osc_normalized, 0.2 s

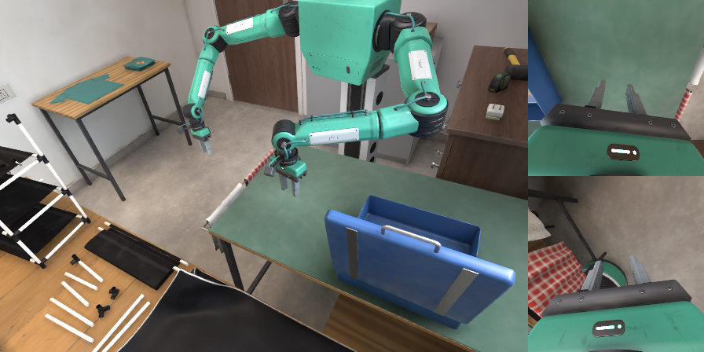R 528 -475 691, 7 25 -96, -7 -96 -26, 51. L 647 188 894, 0 1 -100, -2 -100 -1, 39. Base. Camera 1196 708 1610, -50 -58 -65, -69 72 -11

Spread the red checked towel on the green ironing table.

[0.002, 0.008, 0.009, 0.000, 0.000, 0.000, 0.08, -0.009, -0.008, 0.000, 0.000, 0.000, 0.000, 0.30, 0.000, 0.000, 0.000]
